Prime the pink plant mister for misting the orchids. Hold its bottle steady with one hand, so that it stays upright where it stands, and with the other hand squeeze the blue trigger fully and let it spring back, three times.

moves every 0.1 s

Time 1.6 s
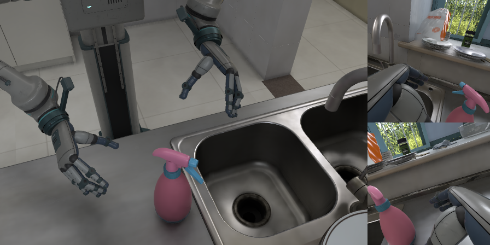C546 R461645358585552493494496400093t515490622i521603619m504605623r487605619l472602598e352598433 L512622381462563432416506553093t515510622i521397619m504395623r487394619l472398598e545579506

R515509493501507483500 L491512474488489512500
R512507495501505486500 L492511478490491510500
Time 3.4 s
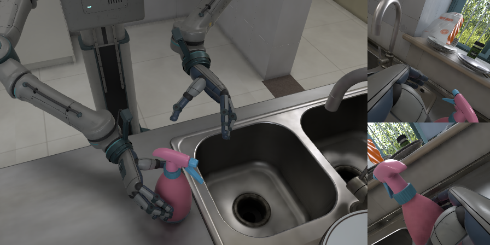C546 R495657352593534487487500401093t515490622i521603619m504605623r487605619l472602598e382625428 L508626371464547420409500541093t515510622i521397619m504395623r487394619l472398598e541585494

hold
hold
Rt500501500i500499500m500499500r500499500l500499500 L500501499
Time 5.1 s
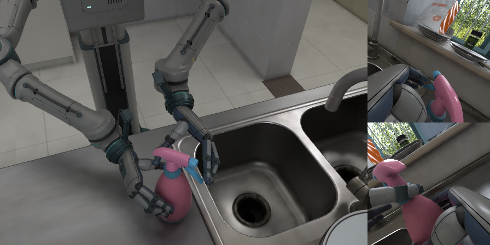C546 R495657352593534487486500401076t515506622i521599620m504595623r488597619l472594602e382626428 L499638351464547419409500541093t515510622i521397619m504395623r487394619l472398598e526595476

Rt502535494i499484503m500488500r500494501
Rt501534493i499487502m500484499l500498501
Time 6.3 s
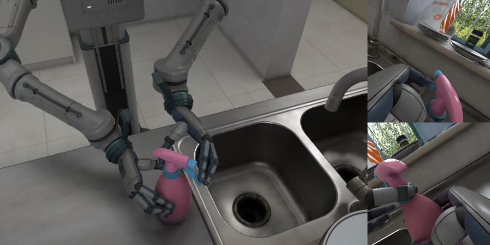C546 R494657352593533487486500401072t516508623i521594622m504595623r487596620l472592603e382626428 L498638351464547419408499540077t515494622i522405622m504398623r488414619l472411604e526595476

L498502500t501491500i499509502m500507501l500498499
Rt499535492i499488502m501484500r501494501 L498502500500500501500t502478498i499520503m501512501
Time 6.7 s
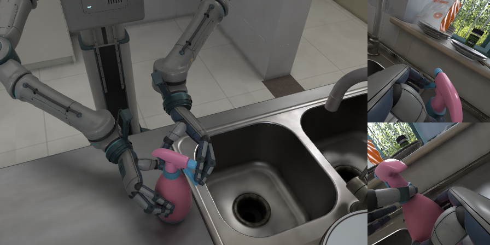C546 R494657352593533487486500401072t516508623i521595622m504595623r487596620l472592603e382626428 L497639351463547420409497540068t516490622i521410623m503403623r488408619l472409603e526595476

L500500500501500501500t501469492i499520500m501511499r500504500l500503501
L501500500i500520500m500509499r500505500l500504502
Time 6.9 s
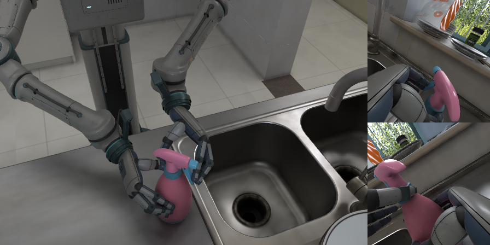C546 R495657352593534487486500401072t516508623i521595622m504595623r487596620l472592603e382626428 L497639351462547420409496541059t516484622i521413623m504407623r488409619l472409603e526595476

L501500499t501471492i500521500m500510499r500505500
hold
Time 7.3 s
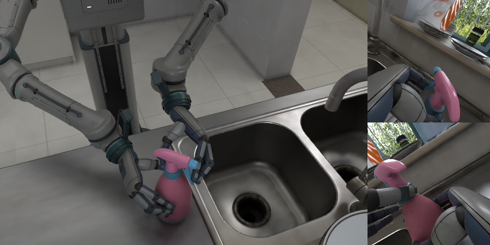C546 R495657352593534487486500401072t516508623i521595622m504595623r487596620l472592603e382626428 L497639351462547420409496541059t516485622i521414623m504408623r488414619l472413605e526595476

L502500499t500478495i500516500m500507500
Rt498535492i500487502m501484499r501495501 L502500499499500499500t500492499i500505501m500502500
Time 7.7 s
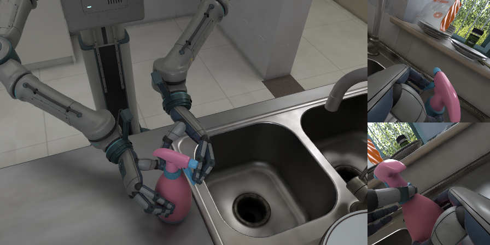C546 R495657352593534487486500401072t516508623i521595622m504595623r488597620l472592603e382626428 L497639351463547420409497540065t515489622i521412623m504405623r488414619l472412605e526595476

L502500498499500498500t501501500i500496499m500497500r500494500l500495498
L501501498t502514500i500487497m499492500r500489500l500492497
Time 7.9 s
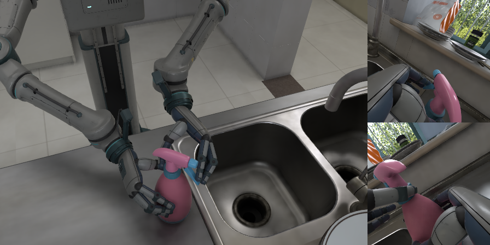C546 R495657352593534487486500401072t515508623i521595622m504595623r488597620l472592603e382626428 L498638351464546419409499540073t514493622i521409622m504401622r488410619l472410604e526595476

L502500498500500499500t502516499i500486496m499492500l500492497
Lt501515498i499488496m500494500l499493497
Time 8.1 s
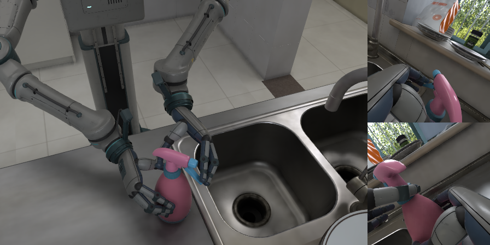C546 R495657352593534487486500401072t515508622i522594622m504595623r488597620l472592603e382626428 L498639351464547419409499541091t516503622i521400620m504395623r487403619l472404602e526595476

Lt499505499i500499499m500499500r500496500
Lt499499500i500503501m500505500r500496500l500498499
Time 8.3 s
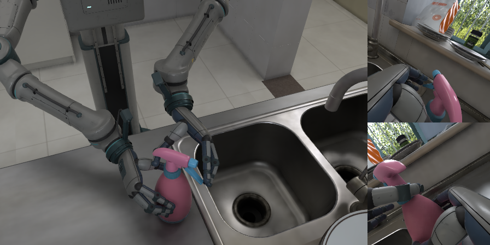C546 R495657352593534487486500401072t515508622i522594622m504595623r488597620l472592603e382626428 L498638350464547419409500541093t516509621i521395619m504393622r487401619l472401600e526595476

hold
Li500502501
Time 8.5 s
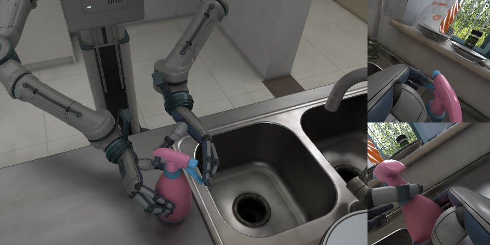C546 R495657352593534487486500401072t515508622i522594622m504595623r488597620l472592603e382626428 L499638350464547419409500541093t515507622i521398620m504397623r487398619l472401600e526595476

Lt500493500i500503501m500506500r500507500l500504502
Lt500487500i500509502m500513500r500512500l500509504
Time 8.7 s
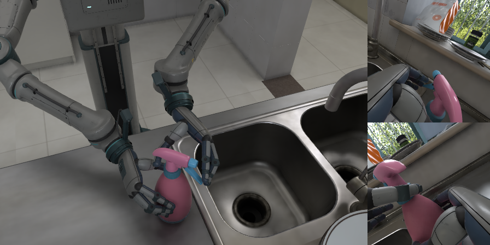C546 R495657352593534487486500401072t515508622i522594622m504595623r488597620l472592603e382626428 L499638350464547419409500540091t515505622i521400620m504398622r487400619l472401600e526595476

Lt500487500i500510502m500501500r500512500
L498501500t500488500i500508502r500512500l500507503
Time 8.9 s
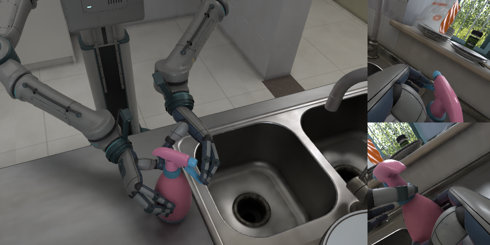C546 R494657352593534487486500401072t515508622i522594622m504595623r488596620l472592603e382625428 L499638350464547419409500540078t515497622i521407622m503401622r487409619l472408603e526595476

L497501501500500501500t500502500i500513501r500512500l500506502
L498501501501500502500t500491500i499515501m501509501r500502500l500503501
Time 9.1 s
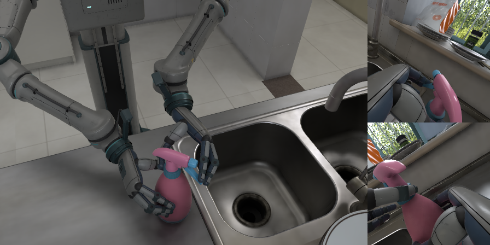C546 R494657352593533487486501401072t515507622i522594622m504595623r488596620l472592603e382625428 L498638351464546419408499540078t516495622i522407622m503398622r487417620l472412604e526595476

L498501501t501477498i499522501m501514501
Lt502462494i499524500m500513501
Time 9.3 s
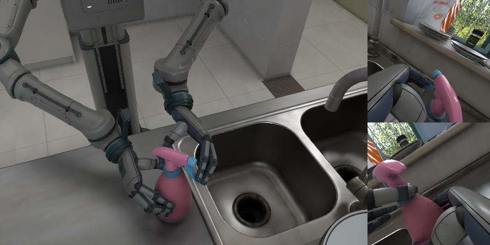C546 R494657352593534487486500401072t515507622i522594622m504595623r488596620l472592603e382626428 L498639351463547419408498540069t516493622i521413623m504404623r487416620l472413605e526595476

L498501500
L500501500500500501500t501467492i499523498m500509499r500502500l500503501
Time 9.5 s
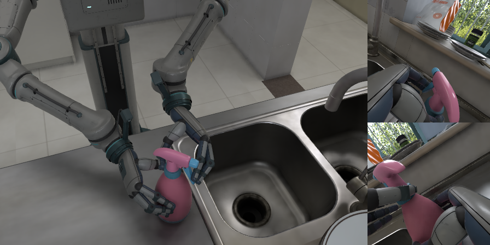C546 R495657352593533487486501401072t515507622i522594622m504595623r488596620l472592603e382626428 L497639351463547420409498541059t516487622i521416623m504409624r487415620l472413605e526595476

L501501500i499525497r500503500l500504501
Ri499489502 L501501500501500501500m500508499r500503500
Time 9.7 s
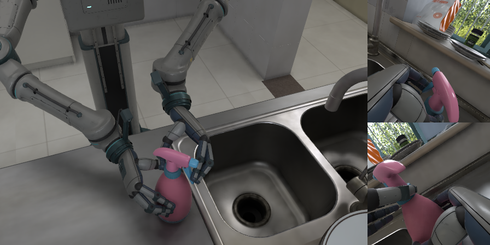C546 R495657352593533487486501401072t515507622i522594622m504595623r488596620l472592603e382625428 L497639351463546420409497541058t516486622i521416623m504410623r487416620l472415606e526595476

L500502500501500501500
hold
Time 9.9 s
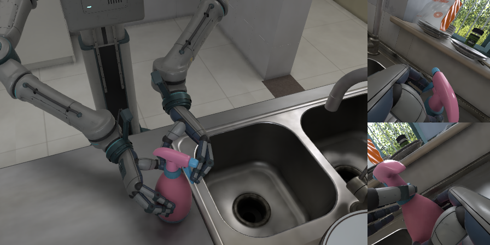C546 R495657352593534487486501401072t515507622i521594622m504595623r488596620l472592603e382625428 L497639351462547420409496540058t516486622i521416623m504410623r487418620l472417606e526595476

hold
hold
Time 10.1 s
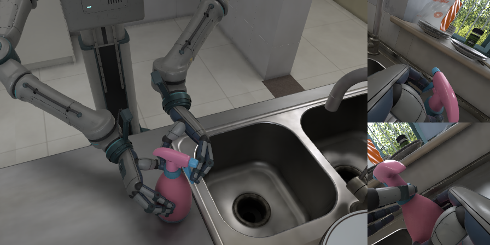C546 R495657352593534487486501401072t515507622i521594622m504595623r488596620l472592603e382626428 L497639351463547420409496540058t516486622i521416623m504410623r487418620l472417606e526595476

L501501499t501477495i500518499m500505500l500501500
L502501499500500499500t500492499i500506500m500502500l500500501
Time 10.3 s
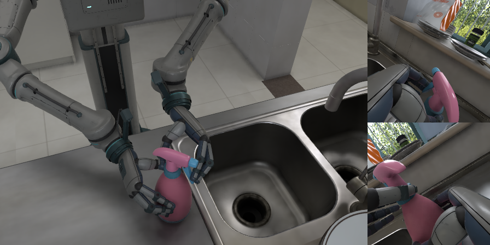C546 R495657352593534487486501401072t515507622i521594622m504595623r488596620l472592603e382626428 L497639351462547420409496540058t516486622i521416623m504410623r487418620l472417606e526595476

L503500499t500501500i500499500m500499500r500499500l500499500
L503500499499500499500t500502500i500497500m500497500r500496500l500497499
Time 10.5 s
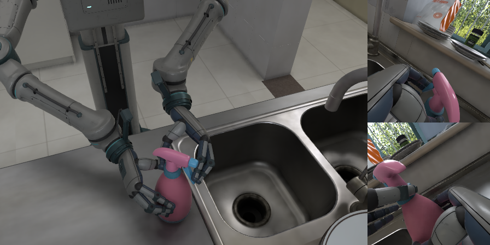C546 R495657352593533487486501401072t515507622i521594622m504595623r488596620l472592603e382626428 L498639351463547420409497540064t515490622i521414623m504408623r487418620l472417606e526595476

L502501499t500502500i500496500m499497500r500494500l500496499
L502501499500500499500t500516499i500485497m499490500r500482500l499487495
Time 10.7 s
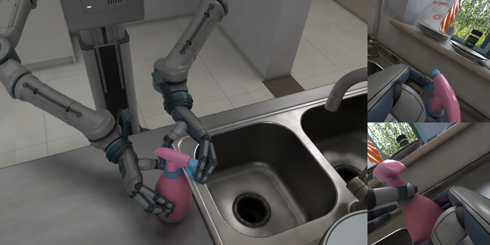C546 R495657352593534487486501401072t515507622i521594622m504595623r488596620l472592603e382625428 L498638351463546419409498541070t515492623i521411623m505403623r487414620l472414605e526595476

L502501498500500499500t500518499i499484496m499489500r500484500l499488495
L501500498500500499500t500516498i499486496m499492500l500491496
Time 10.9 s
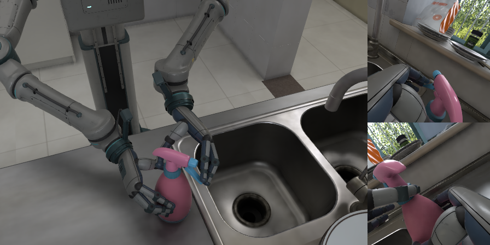C546 R495657352593534487486501401072t515507622i521594622m504595623r488596620l472592603e382625428 L499638351464547419409499540085t515501623i522403621m504397623r487405620l472407603e526595476

Lt500504499i500497499m500498500l500496498
Lt500498500i500503501m500505500
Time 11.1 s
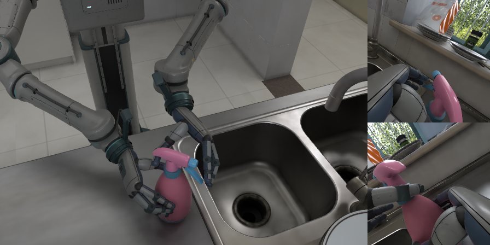C546 R495657352593534487486501401072t515507622i521594622m504595623r488596620l472592603e382625428 L499638350464547419409500540093t515510621i521395618m504392623r487399620l472402601e525595475

hold
Lm500504500
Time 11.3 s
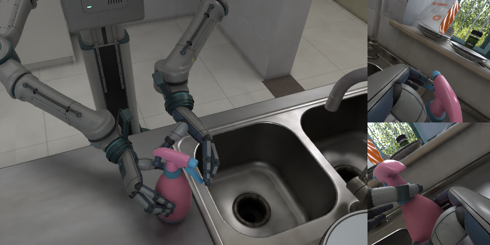C546 R495657352593534487486501401072t515507622i521594622m504595623r488596620l472592603e382625428 L499638350464547419409500540093t515508622i521398620m504397623r487398620l472401600e525595475

Lt500492500i500503501m500505500r500505500l500504502
L499501500t500487500i500509502m500512500r500511500l501509504
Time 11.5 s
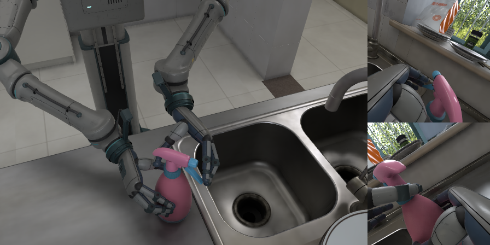C546 R495657352593534487486501401072t515507622i521594622m504595623r488596620l472592603e382625428 L499638350464547419409500540091t515505622i521400620m504398623r487400620l472402600e525595475

Lt500487500i500509502m500501500r500511500l501509504
L498501501500500501500t500488500i500509502m500498500r500510500l500510504
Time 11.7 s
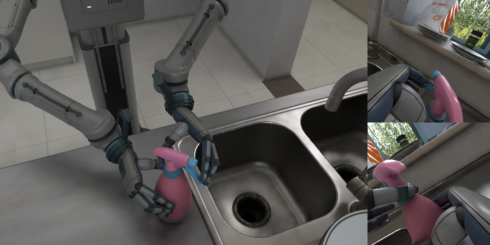C546 R494657352593534487486501401072t515507622i521594622m504595623r488596620l472592603e382625428 L499638350464547419409500540079t515497622i521406622m504401623r487408620l472409604e525595475

L498501501t500502500i500509501r500511500l500510503
L498501500501500501500t500490501i500516502m500509501r500503500l500501500
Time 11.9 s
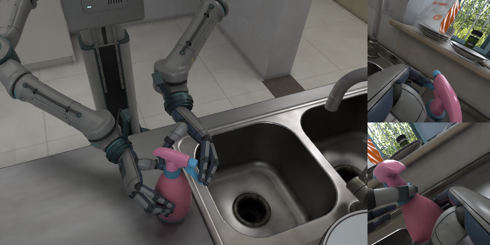C546 R494657352593534487486501401072t515507622i521594622m504595623r488596620l472592603e382625428 L498639351464546419408499540078t515495622i521406622m504398623r487414620l472415606e526595476

L498501500t501476498i499522501m501514501
L498501501501501501500t502462493i499526500m500513500
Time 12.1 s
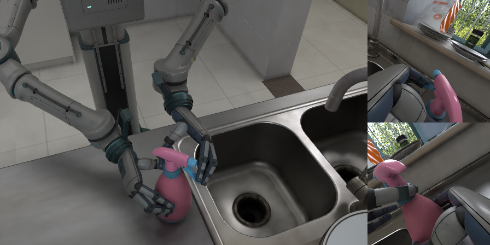C546 R494657352593534487486500401072t515507622i521594622m504595623r488596620l472592603e382625428 L498639351464547419408498540069t516493622i521413623m504404623r487415620l472414605e525595475

L499501501
L500501500500500501500t501468492i499523498m500508499r500502500l500502501
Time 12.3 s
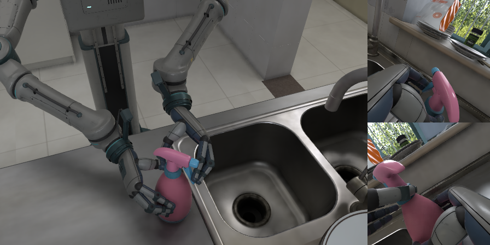C546 R495657352593533487486501401072t515507622i521594622m504595623r488596620l472592603e382626428 L497639351463547420409497541059t516487622i521416623m504409623r487414620l472413605e526595476

L500501500500500501500t501470492i500525497m500508499r500504500l500504501
Ll500504501
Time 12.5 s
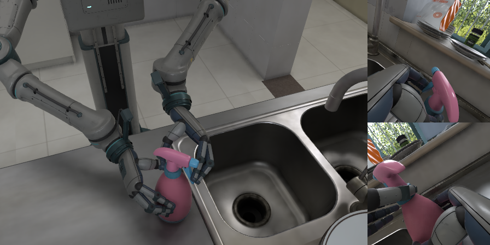C546 R495657352593534487486500401072t515507622i521594622m504595623r488596620l472592603e382625428 L497639351463547420409497541058t516485622i521416623m504410623r487415620l472414605e526595476

L500501500501500501500
Lt501469491
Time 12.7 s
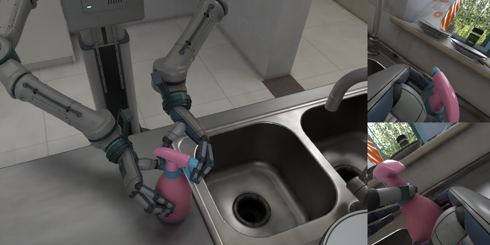C546 R495657352593534487486500401072t515507622i521594622m504595623r488596620l472592603e382625428 L497639351462547420409496541058t516486622i522416623m504410623r487418620l473417606e526595476

hold
hold
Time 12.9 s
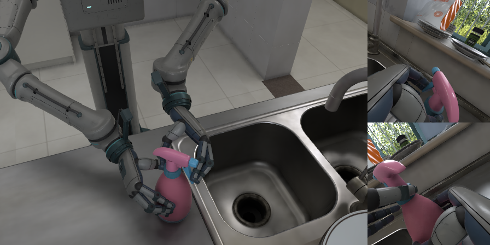C546 R495657352593534487486500401072t515507622i521594622m504595623r488596620l472592603e382626428 L497639351462547420409496541058t516486622i522416623m504410623r487418620l473417606e526595476

L501501499500500500500t500484497i499512500m500504500
Rt500536492i499490502r499495501 L502500499499500499500t500501500i500501500m500501500
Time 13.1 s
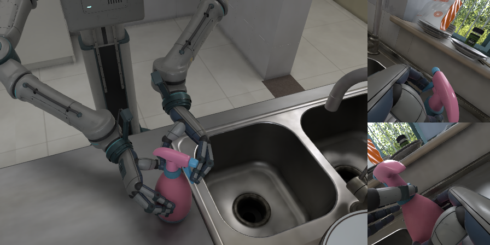C546 R495657352593534487486500401072t515507622i521594622m504595623r488596620l472592603e382626428 L497639351462547420409496540058t516486622i521416623m504410623r487418620l473417606e525595475

L503500499t500502500i500498500m500498500r500498500l500498499
L503500499500500499500t500503500i500496500m500496500r500495500l500496499
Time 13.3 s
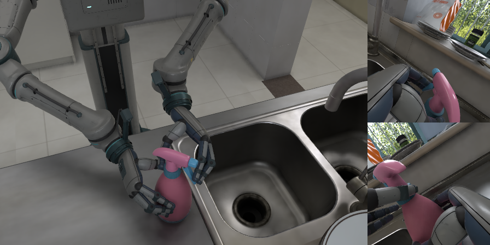C546 R495657352593534487486500401072t515507622i521594622m504595623r487596620l472592603e382626428 L498639351463546420409497541066t516490623i522413623m505406623r487417620l473417606e526595476

L502500499500500499500t500509500i500491499m499492500r500487500l499490497
L502501499500500499500t500519499i500481495m498490500r500481500l499487495
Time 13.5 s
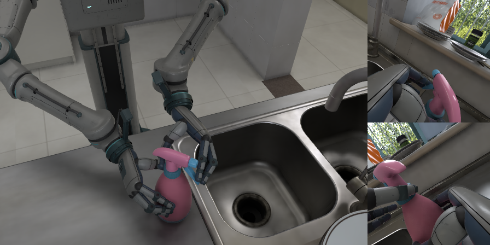C546 R495657352593534487486500401072t515507622i521594622m504595623r487596620l472592603e382626428 L498638351464547419409498540075t515494623i522409622m505400623r487412620l472412604e526595476

L502501499499500499500t500522498i499482494m498491500l500489495
L501499499499500499500t500512499i499490497m499495500l500492496
